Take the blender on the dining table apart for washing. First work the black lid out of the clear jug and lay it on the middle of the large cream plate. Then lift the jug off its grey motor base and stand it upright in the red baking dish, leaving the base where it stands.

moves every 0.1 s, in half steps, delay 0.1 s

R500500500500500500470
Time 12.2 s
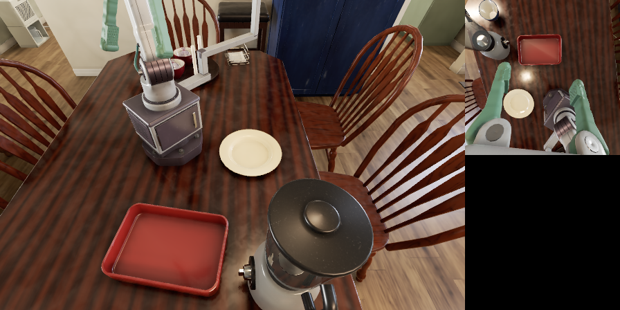C548 R461540344492590458409511541100

R510502493500498500500
R528506483500496500500
R549510467499490501500
R568512454499484504500
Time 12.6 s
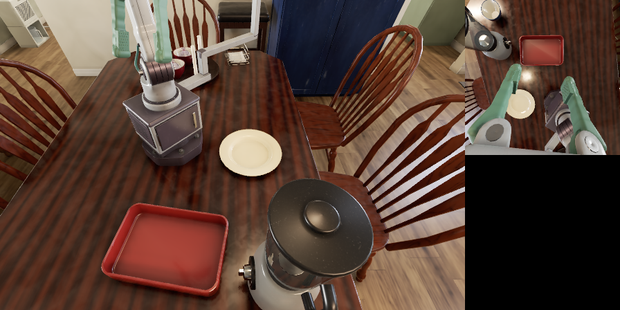C548 R465541341492590457408510538070

R580514447499480504500
R586516444497478503500
R586518444497474503500
R587518443497472503500
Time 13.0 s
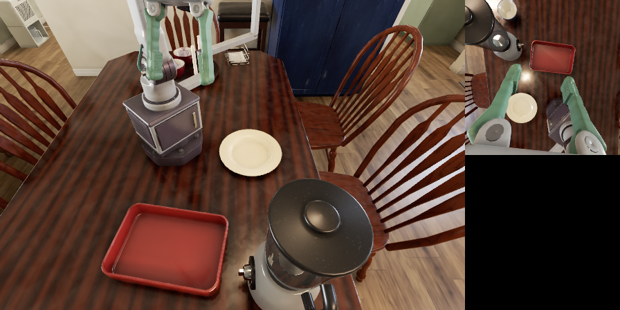C548 R482544329496590456403507524070

R587516443496470504500
R587516443496468504500
R586518441496470504500
R586520441496470501500
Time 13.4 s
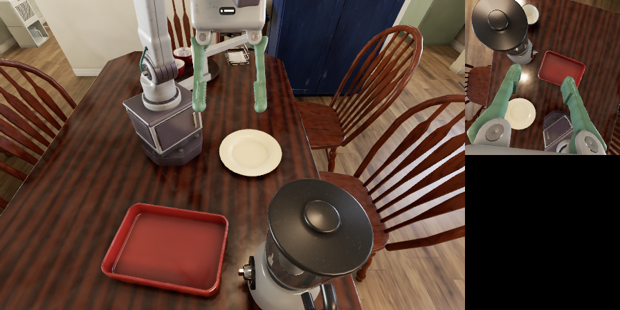C548 R501547317502589454400504502070

R584522440496472501500
R583526439496474501500
R577532441496476501500
R569536442496480501500
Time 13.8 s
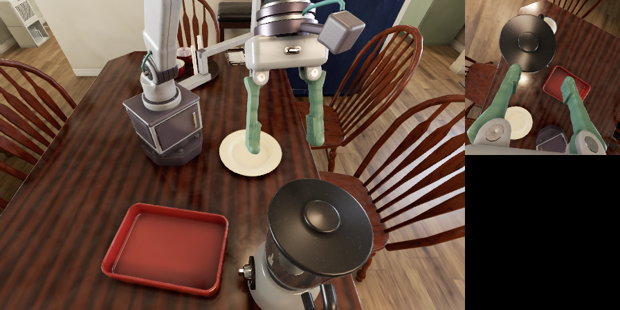C548 R519553304510588453402501482070

R552536450496486501500
R531534466497492500500
R515522482
R506508491499498499500
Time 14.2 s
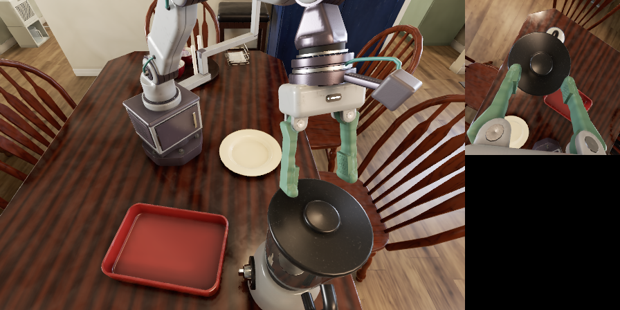C548 R529560294513587452404499473070

hold
hold
R499502499
R501516487
